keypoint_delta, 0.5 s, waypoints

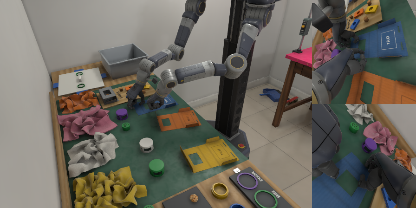R -151 703 1025, 5 100 4, -80 6 -60, 16, tips 18 27 107, 16 72 110, 6 44 74, -10 40 66, -21 39 60. L -25 684 944, 12 99 -9, 77 -15 -62, 0, tips 33 -78 95, 30 -112 121, 5 -40 64, -10 -37 59, -22 -38 54. Base. Camera 1523, -4 56 83, 100 6 0

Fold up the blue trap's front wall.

R505488503490500492515498509t500500500i502488495m500500500r500500500l500500500 L498517505513494488513497488t500500500i496508503m500499500r500500500l500500500 B500500500
